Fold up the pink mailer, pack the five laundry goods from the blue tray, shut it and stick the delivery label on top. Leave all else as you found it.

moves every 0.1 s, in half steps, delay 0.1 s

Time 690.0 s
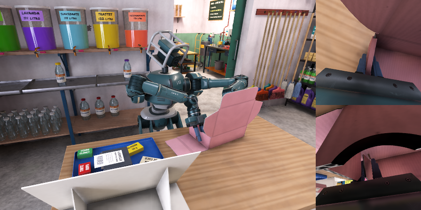C524 R558641450524579444592500540018e475571472 L615642476525589462410506457014e645593559

L500512500
L502532499
L502550499
L501554502
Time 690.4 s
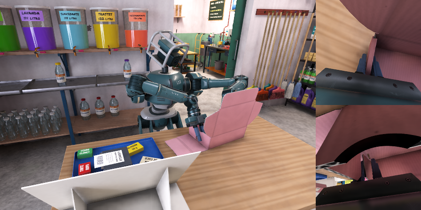C524 R557641450525579443592500540018e475571472 L615643476525588461410506457014e645594559

hold
hold
hold
hold
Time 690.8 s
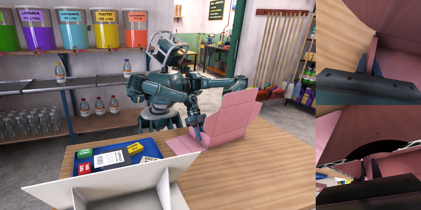C524 R557640450525579443592500540018e475571472 L615644476523590462410505457014e645595559

L503522498497500495497e500498500
L506504499
L505498497
hold
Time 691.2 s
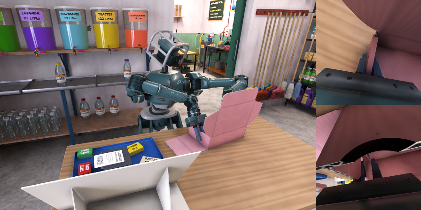C524 R557641450524579444592500540018e475570472 L615645477523590464410505457014e645593559

hold
L503504498
L503512498
L504522500
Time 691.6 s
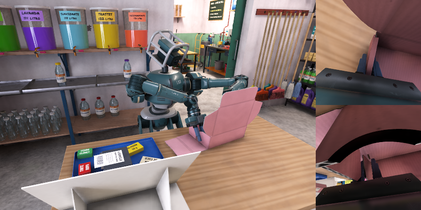C524 R557641450525579444592500540018e475570472 L615644476523590463410505457013e645593559

L506532501
L507538503
L507540503
L507540503500500496500
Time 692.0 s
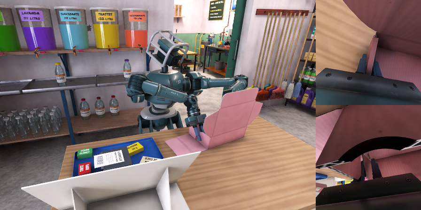C524 R557641450525579443592500540018e475570472 L615644476523590462410505457013e645594559

hold
hold
L503512501495500503511
L500488500494500509500
L502482499491500505500
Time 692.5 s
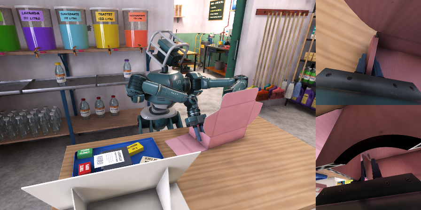C524 R557641450525579444592500540018e475570472 L615644476520590462410502456021e645594560

hold
hold
hold
hold
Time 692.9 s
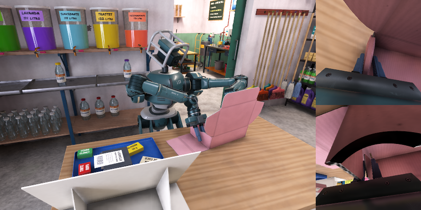C524 R558641450525579444592500540018e475570472 L615642476519589459410500456024e646594562

L503502501500500500494
L503506501
hold
L501502502500500500494
hold
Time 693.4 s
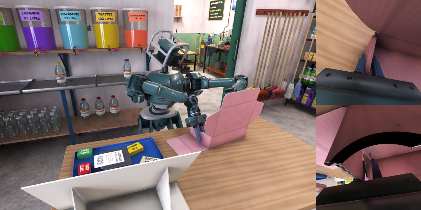C524 R558641450525579444592500540018e475570472 L615643476519589459410500456019e646594562

L500500500500500500495
hold
L499500498498500501497
hold
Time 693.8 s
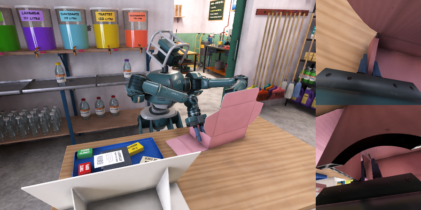C524 R558641450525579444592500540018e475570472 L615643476520589460410500457009e646594562

hold
L500510500
L501522502
L501532502
L501540502
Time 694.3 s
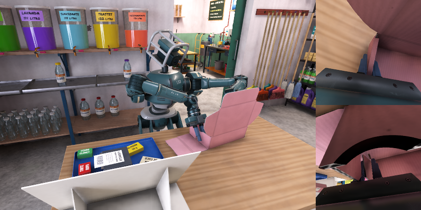C524 R557641450525579443592500540018e475570472 L615643476519589459410500457009e646595562

L501544502
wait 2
L502540503
L504538502
hold
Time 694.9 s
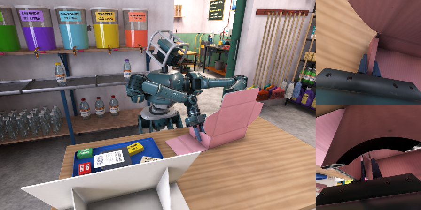C524 R557641450525579444592500540018e475571472 L615643476520589459410500457009e646595562

hold
L504544502
L504552502
hold
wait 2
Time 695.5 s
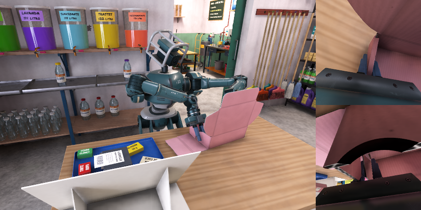C524 R557641450525579444592500540018e475570472 L615643476520589458410500457009e646595563

L502532503
L501514502
L499510503
L499510503502500503503
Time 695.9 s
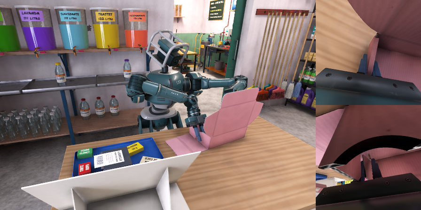C524 R557641450525579444592500540018e475571472 L615643476520589458410500457009e646595562

hold
L501510502
L501512502e499494503
L503514501
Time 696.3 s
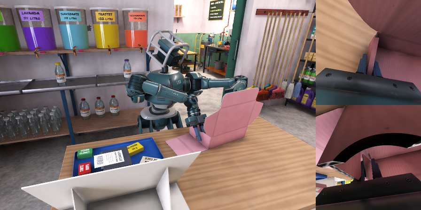C524 R557641450525579444592500540018e475570472 L615643476519589459410499457012e646595563

hold
L503512501500500500497
L503512501499500498497
L503512501499500498497
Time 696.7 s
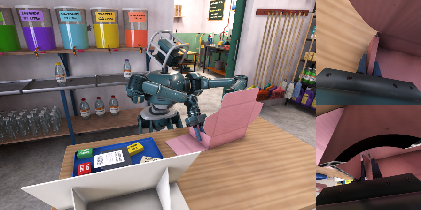C524 R557641450525579443592500540018e475571472 L615643476519589459410499457010e646594563

L502512499500500500497
hold
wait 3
L502522499
L503530501
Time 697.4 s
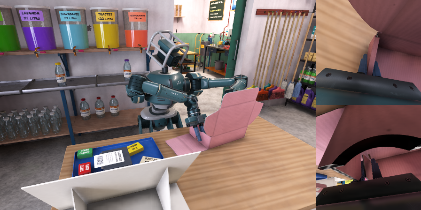C524 R557641450525579444592500540018e475571472 L615643476519589459410500457009e646594562

L503532501
L503532501500500500503
hold
hold
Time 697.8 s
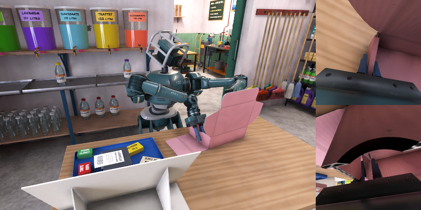C524 R557641450525579443592500540018e475571472 L615644477519590460410500457012e646594562

L504536500497498499500
L506542499
hold
L507542500
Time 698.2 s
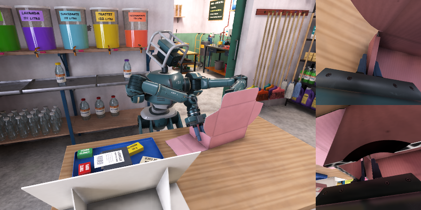C524 R557641450525579443592500540018e475571472 L615644477518590460410499457012e646595562

hold
hold
L506542499495500496488
hold
hold
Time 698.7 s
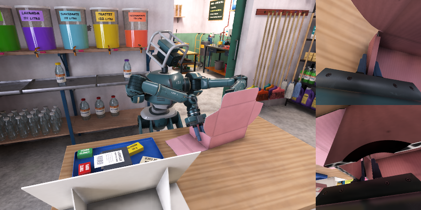C524 R557641450525579443592500540018e475571472 L615645477518590461410499457010e646595562

hold
L506542499
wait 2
L506548499
L506552499
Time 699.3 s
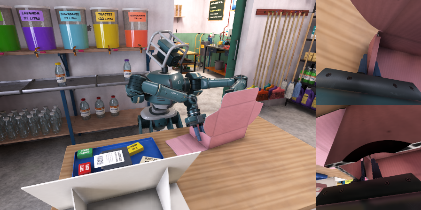C524 R557640450525579443592500540018e475571472 L615645477519590461410500457009e646595562

L506554499
L506554499494500499510
L506554499494500499503
hold
hold
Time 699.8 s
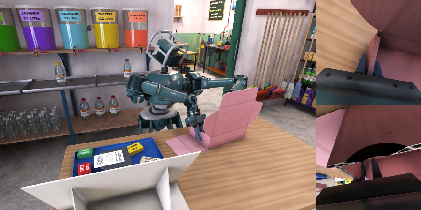C524 R557641450525579443592500540018e475571472 L615645477518590461410499457012e646595562

hold
hold
hold
hold
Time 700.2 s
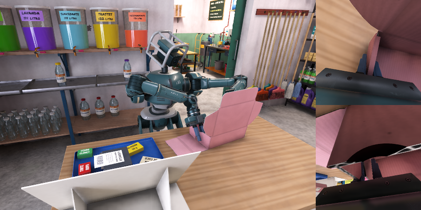C524 R557641450525579443592500540018e475571472 L615645477518590461410499457012e646595562

hold
hold
hold
R489464516514498508500 L506522499495498496504
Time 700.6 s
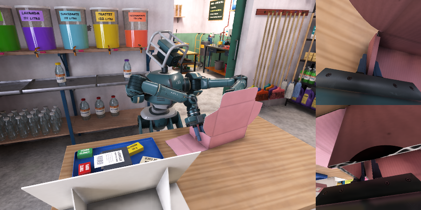C524 R557641450525579443592500540018e475571472 L615645477517590461410499457012e646595562

R473428536527494514492 L505498497495498496495
R452418532533494515500 L503492493490500495494
R434436515533496515493e439476504
R418464485533498515496e431494498 L499500498494500499496
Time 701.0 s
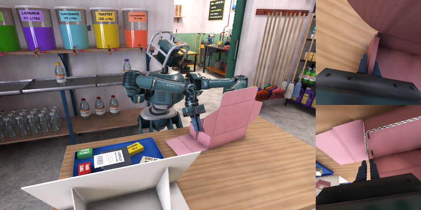C524 R550628456519589459591500542006e467566473 L615644477519590461410500457010e646595562

R406490461530498514497e427514491
R402522452530498514500e431532486 L502504499497498499496
R406542454527500514500e441538487
R409556455527500514500e453542489 L501504497497500499500
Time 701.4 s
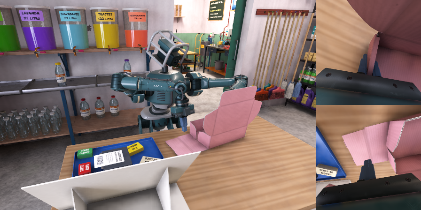C524 R531627448510597480590500544000e453568472 L615643477519590460410500457009e646594562

R412560456526500512500
R425564462521500511500
R442570470517500508500 L502502499
R466560483509500506500
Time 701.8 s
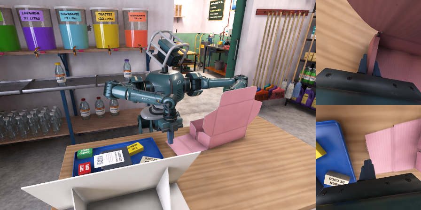C524 R513640440502600497590500544000e444577470 L615644476519590460410500457009e646594562

R490544495
R500524500
hold
hold
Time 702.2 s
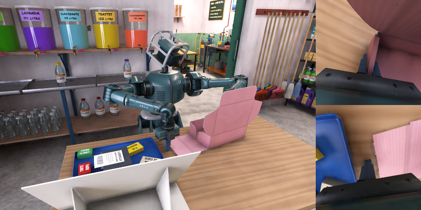C524 R511648439500600500590500544000e443582469 L615643477519590460410500457009e646594562

hold
R500508500
R500512500
R500500500 L500500500500500500500
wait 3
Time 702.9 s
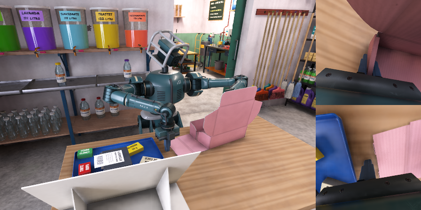C524 R511648439500600500590500544000e443582469 L615644477519590460410500457009e646594562

hold
hold
R513502502502502499500
R526502505
R534502505
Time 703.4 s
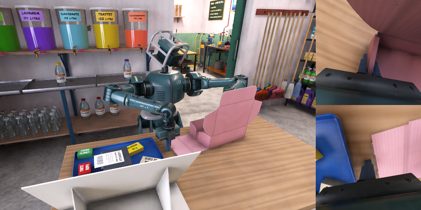C524 R512648439500600500590500543000e443583468 L615643477519590460410500457009e646594562

R534502505
R521502504
R514502503502500496500
R511494503506500487500 L493500497
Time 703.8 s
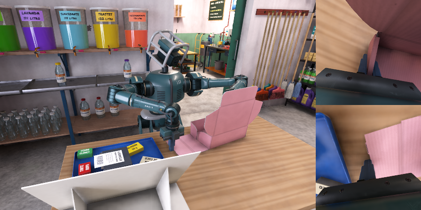C524 R516648439499600500591501542000e448583467 L616644477520590461410501456009e646594562

R511486503510500475500
R512478504514498466500
R513474506516498462500
R517470508518500461500e462516507
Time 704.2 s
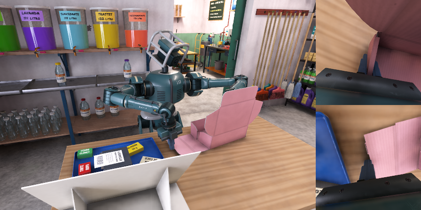C524 R517645439515599508589483542000e443585468 L616644477520590461410501456009e646594562

R521468511518500461500
R527466514518500461500
R533468515518500461500
R540472520518500463500
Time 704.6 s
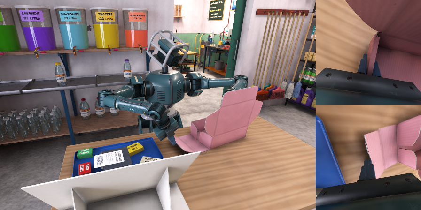C524 R520638441541589520581455538000e435589469 L616644477520590461410501456009e646594562

R542476519513500468500
R543482521509500480500
R540490520
R528502516
